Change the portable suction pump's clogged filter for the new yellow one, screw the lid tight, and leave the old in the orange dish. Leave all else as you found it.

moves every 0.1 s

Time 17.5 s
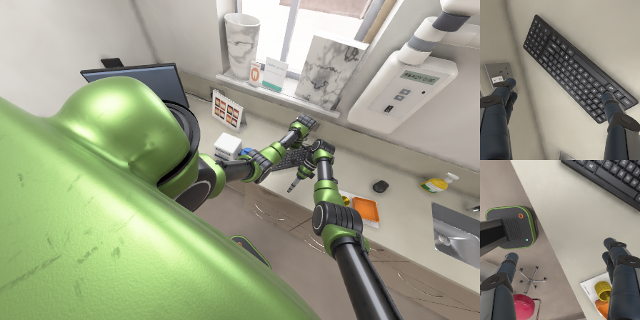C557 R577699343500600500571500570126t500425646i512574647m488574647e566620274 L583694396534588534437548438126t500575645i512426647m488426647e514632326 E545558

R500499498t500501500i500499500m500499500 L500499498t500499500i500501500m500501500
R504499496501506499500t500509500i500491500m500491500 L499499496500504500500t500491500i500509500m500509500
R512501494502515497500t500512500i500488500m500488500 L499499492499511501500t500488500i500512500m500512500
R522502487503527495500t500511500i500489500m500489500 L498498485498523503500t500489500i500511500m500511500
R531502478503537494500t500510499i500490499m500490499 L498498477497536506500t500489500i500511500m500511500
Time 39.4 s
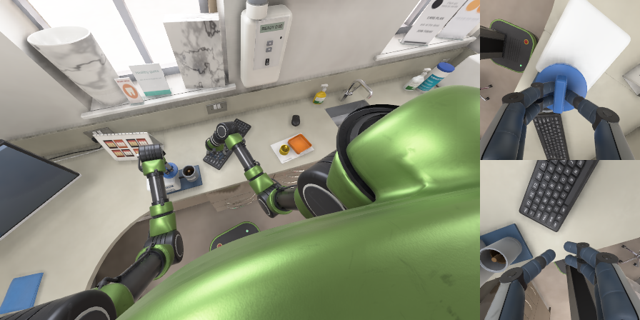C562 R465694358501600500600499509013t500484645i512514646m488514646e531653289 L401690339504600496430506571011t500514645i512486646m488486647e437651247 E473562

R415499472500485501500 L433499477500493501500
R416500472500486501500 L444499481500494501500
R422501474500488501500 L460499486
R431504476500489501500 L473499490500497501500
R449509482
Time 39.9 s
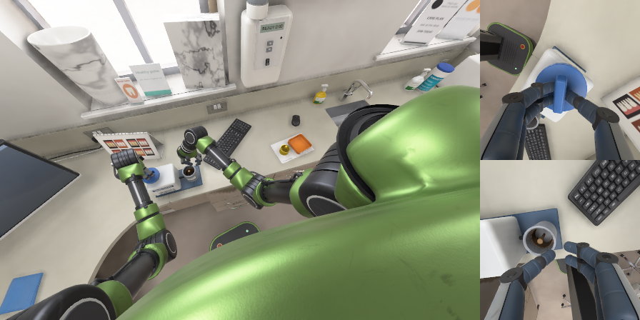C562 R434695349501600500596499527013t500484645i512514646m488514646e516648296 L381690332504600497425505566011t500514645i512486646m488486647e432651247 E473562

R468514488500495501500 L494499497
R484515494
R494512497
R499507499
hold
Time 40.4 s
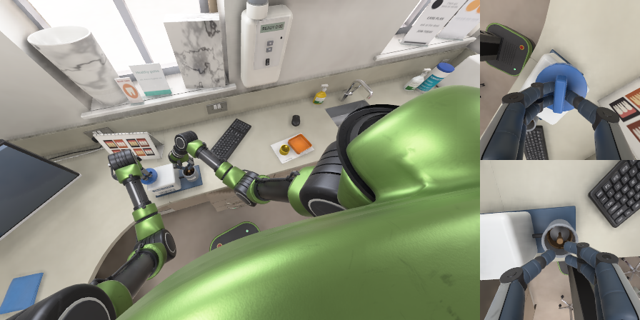C562 R425699346501600500595499531013t500484645i512514646m488514646e510645297 L379690331504600497424505565011t500514645i512486646m488486647e431651247 E473562

R501502500
hold
R501500499
hold
hold
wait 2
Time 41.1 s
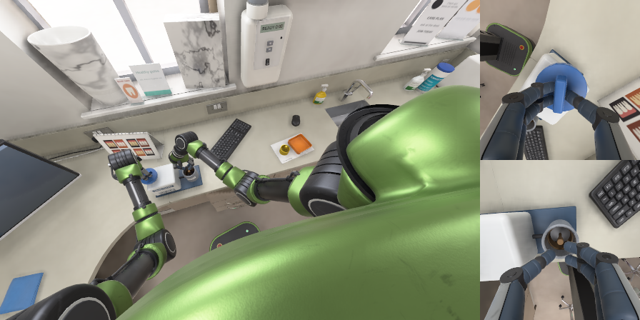C562 R425700346500600500595500531013t500484645i512514646m488514646e510645297 L379690331504600497424505565011t500514645i512486646m488486647e431651247 E473562

R502499500 L502498500
hold
Lt500487495m500512495
L502499499
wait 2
R501509499
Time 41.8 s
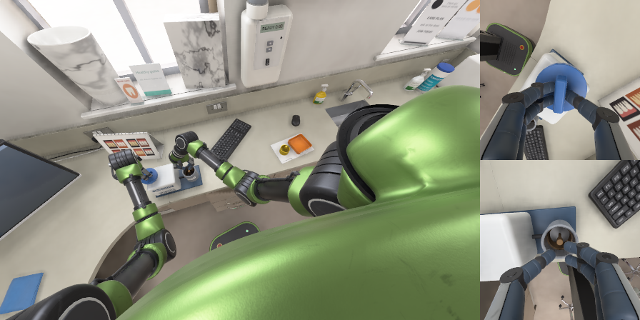C562 R426700346500600500595500531013t500484645i512514646m488514646e510645297 L379690331504600497424505565011t500514645i512486646m488486646e431651247 E473562

R500519499
R500528499
R500529499
R500525499
R501519499
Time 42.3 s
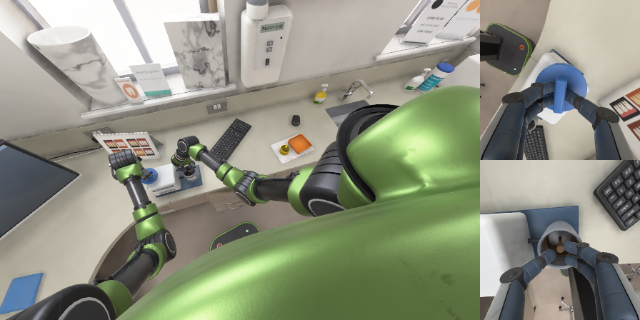C562 R425709346501600500595499531013t500484645i512514646m488514646e510645298 L379690331504600497424505565011t500514645i512486646m488486646e431651247 E473562

R501512499
R501507499
hold
hold
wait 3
Rt500505500i500496500m500496500
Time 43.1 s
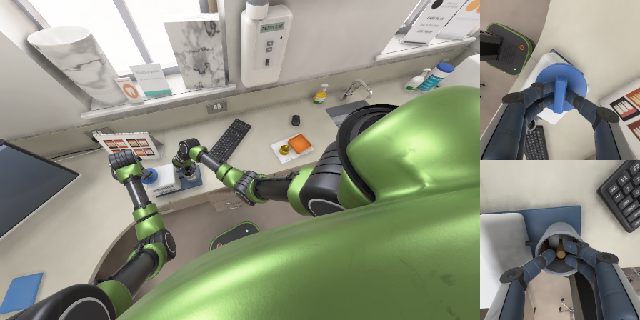C562 R425712346500600500595500531013t500484645i512514646m488514646e509645298 L379690331504600497424505565011t500514645i512486646m488486646e431651247 E473562

hold
Rt500505500i500496500m500496500
Ri500496500m500496500
Rt500500499i500501500m500498500
Rt500504498i500498499m500498499
Rt500506497i500497498m500498498
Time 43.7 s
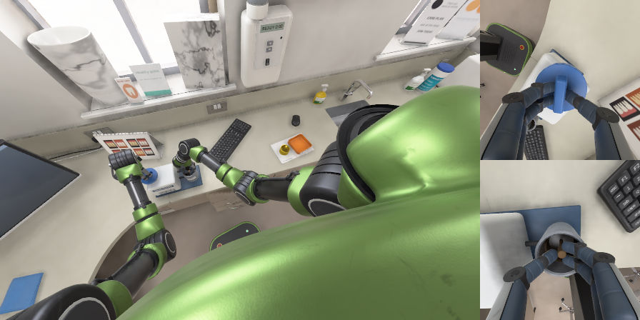C562 R425712346500600500595500531005t500488645i512511647m488510647e510645298 L379690331504600497424505565011t500514645i512486646m488486646e431651247 E473562

Rt500506498m500498499
hold
R501498500m500497499
R501492500
R501482499
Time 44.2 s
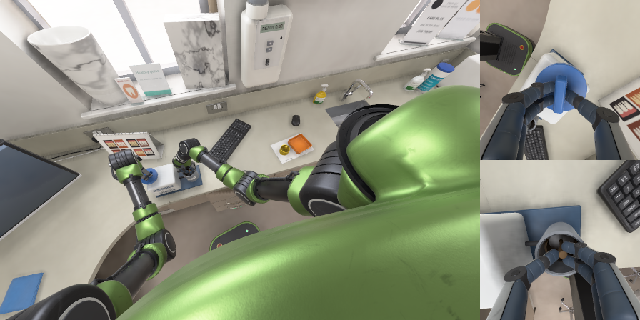C562 R425712346500600500595500531004t500490645i512511646m488511646e510645298 L379690331504600497424505565011t500514645i512486646m488486646e431651247 E473562

R501467499
R501452499
R501443499
R501441499
R502449499
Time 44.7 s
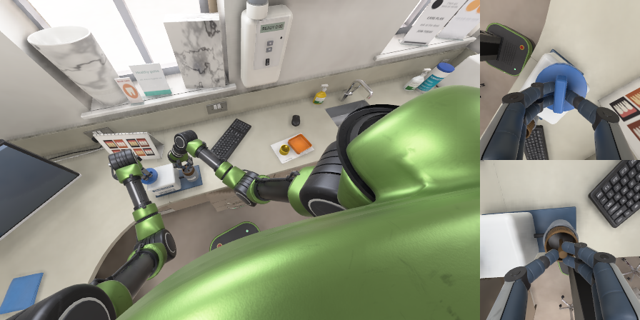C562 R425696346500600500595500531004t500490645i512511646m488511646e510645298 L379690331504600497424505565011t500514645i512486646m488486646e431651247 E473562

R502462499
R501476500
R501487500
hold
hold
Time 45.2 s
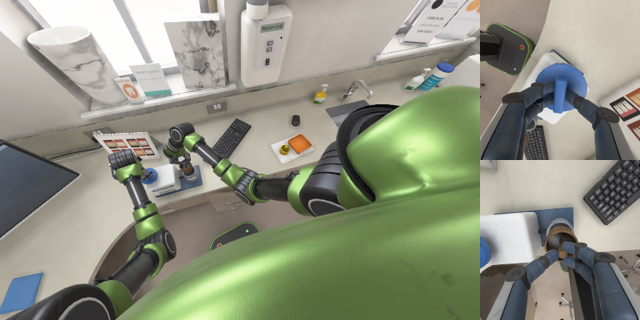C562 R425686346500600500595500531004t500490645i512511646m488511646e509645298 L379690331504600497424505565011t500514645i512486646m488486646e431651247 E473562

hold
hold
R511496502500502500500
R523493506500504500500
R542493512500507500500
R559495518500510500500
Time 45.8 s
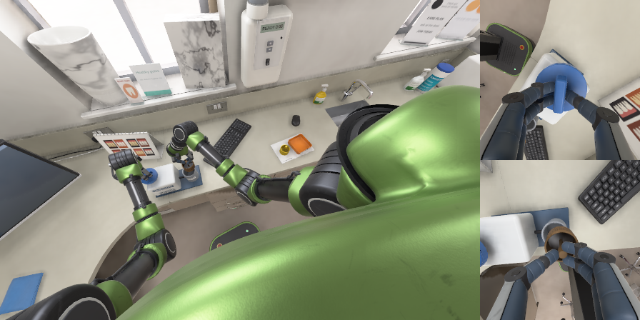C562 R430684347500600500596500528004t500490645i512511646m488511646e513646298 L379690331504600497424505565011t500514645i512486646m488486646e431651247 E473562

R574497523500514500500
R582499526500516500500
R586500527500518500500
R588501527500519500500
R588501527500520500500
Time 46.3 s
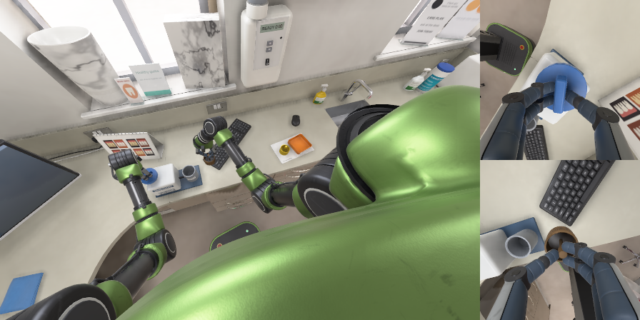C562 R460684357499600500600501507004t500490645i512511646m488511646e528652292 L379690331504600497424505565011t500514645i512486646m488486646e431651247 E473562

R589501527500522499500
R588502528500523499500
R589503528500523499500
R588504528500524499500
R589505528500524499500
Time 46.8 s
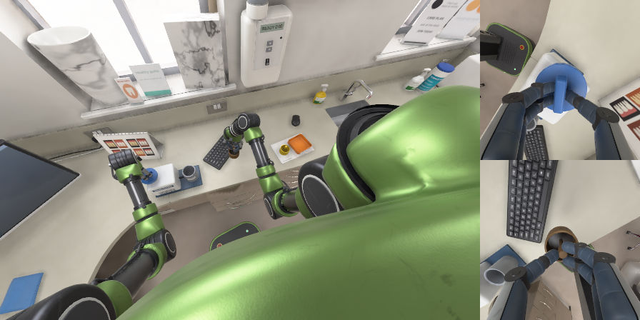C562 R494685369499600500597501478004t500490645i512511646m488511646e538654286 L379690331504600497424505565011t500514645i512486646m488486646e431651247 E473562

R588507528500524499500
R588508528500524499500
R588508528500524499500
R588508528501524499500
R589508528501524499500
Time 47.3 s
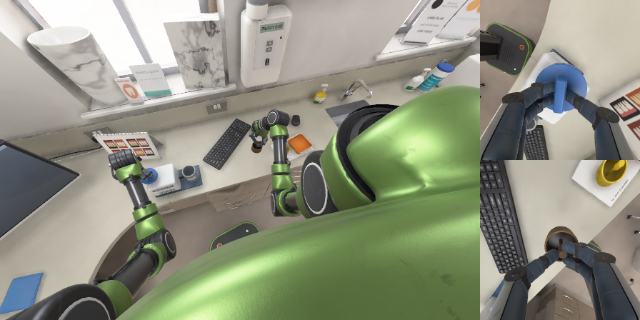C562 R527688380499600499585501448004t500490645i512511646m488511646e543654287 L379690331504600497424505565011t500514645i512486646m488486646e431651247 E473562

R589508528501523499500 L500499499
R589507528500522499500
R589507528500521499500
R588507529500520498500
R588508528500519498500
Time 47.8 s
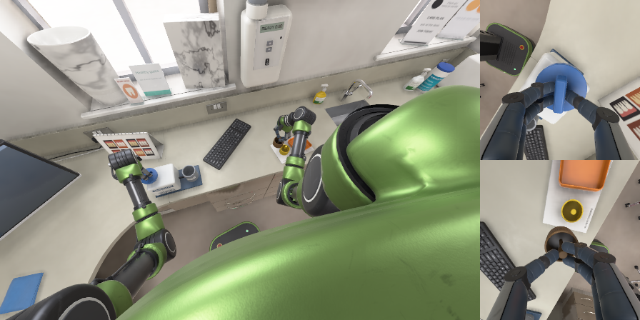C562 R561691391499600500567501426004t500490645i512511646m488511646e550652296 L379690331504600497424505565011t500514645i512486646m488486646e431651247 E473562

R588507528500518499500
R588508528500517499500
R584512527501516499500
R576518524501514499500
R557525517501510499500
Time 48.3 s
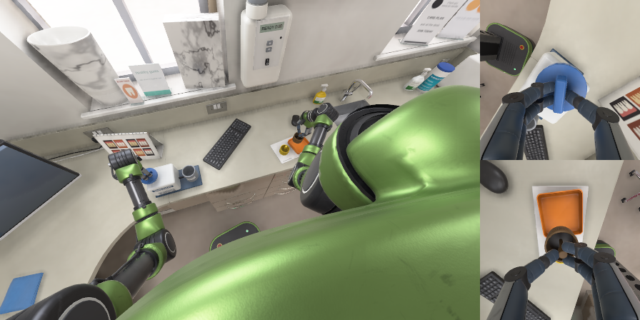C562 R593696401499600500548500412004t500490645i512511646m488511646e563645309 L379690331504600497424505565011t500514645i512486646m488486646e430651247 E473562

R537528511
R519525505
R508518502
hold
hold
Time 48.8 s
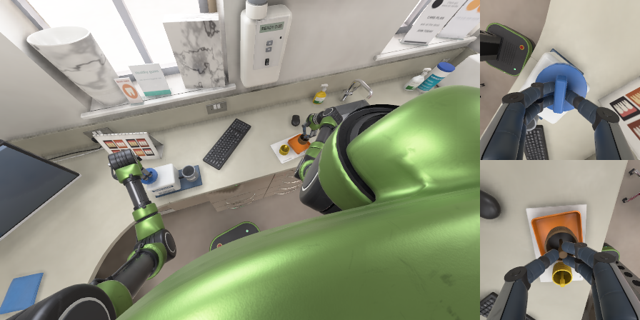C562 R603705404499600500544500410004t500490645i512511646m488511646e568641314 L378690331504600497424505565011t500514645i512486646m488486646e430651247 E473562

hold
hold
hold
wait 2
R497498498
hold
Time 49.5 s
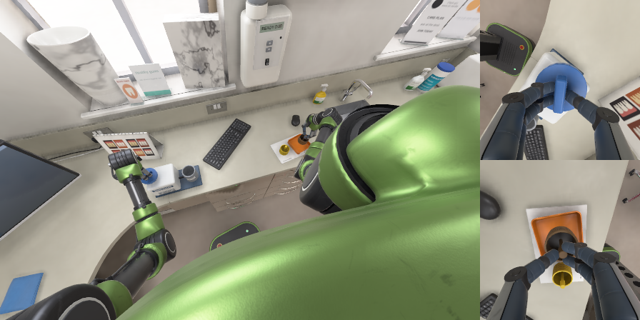C562 R603705405500600500544500410004t500490645i512511646m488511646e568641314 L379690331503600497424505565011t500514645i512486646m488486646e430651247 E473562

hold
hold
hold
R499507499
R498515499
R496524498
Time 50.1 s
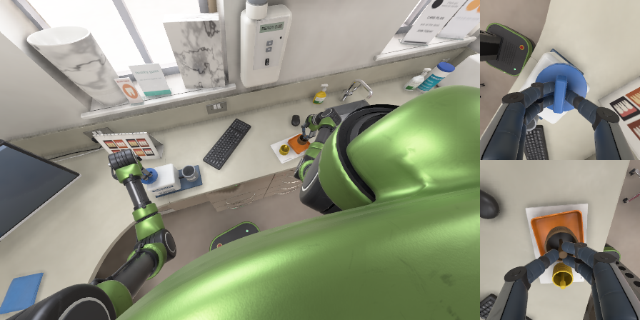C562 R602707405500600500544500410004t500490645i512511646m488511646e567641314 L379690331503600497424505565011t500514645i512486646m488486646e430651247 E473562

R496528498
R496526498
R498521499 Lt500488496i500512495m500513495
R499513499
R499508499
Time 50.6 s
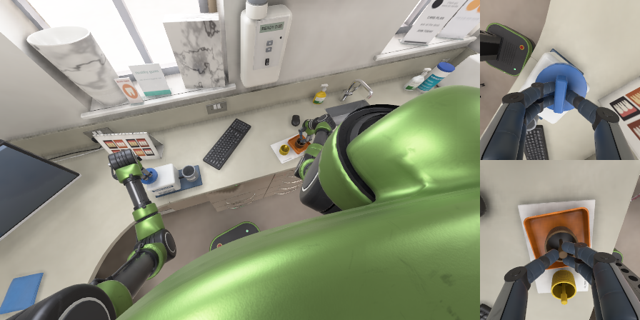C562 R601716405500600500544500410004t500490645i512511646m488511646e568641315 L379690331504600497424505565011t500515645i512487646m488487646e430651247 E473562

hold
hold
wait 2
Rt500503499i500498499m500498499
Rt500498500i500501500m500501500
Rt500493501i500504501m500505501
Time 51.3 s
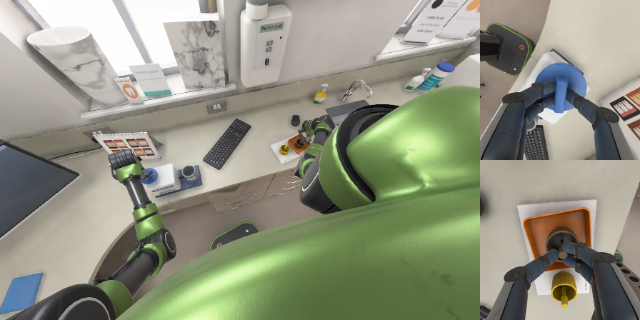C562 R601717405500600500544500410005t500489645i512512646m488511646e568641316 L379690331504600497424505565011t500515646i512487646m488487646e430651247 E473562

Rt500492501i500505501m500506501 Lt500486494i500511496m500511495
R500500498i500505501m500506501
Rt500497500i500503500m500503500
hold
hold
R499493498
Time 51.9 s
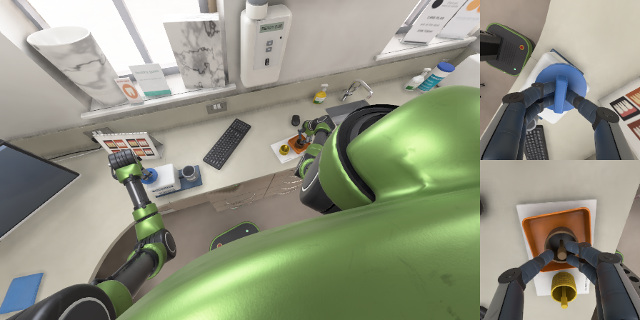C562 R601718405500600500544500410018t500482646i512517647m488517647e568641315 L379690331503600497424505565011t500514645i512487646m488487646e430651247 E473562

R499485499
R495472497
R488461494500499500500
R472461486500496500500
R452472477500492500500
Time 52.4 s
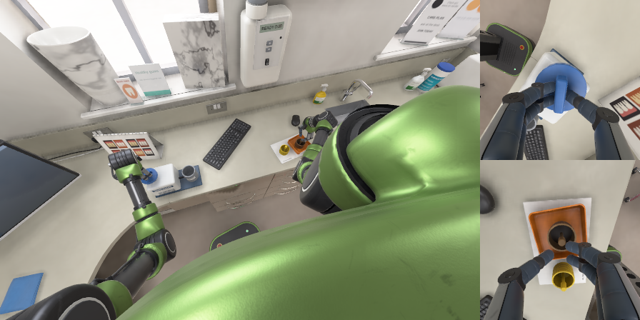C562 R598708403500600500545501411018t500482646i512517647m488517647e565643311 L378690331503600496424505565011t500514645i512487646m488487646e430651247 E473562

R440485471500490500500
R438493470499489500500
R446498474499490500500
R460502481500492500500
R475505487
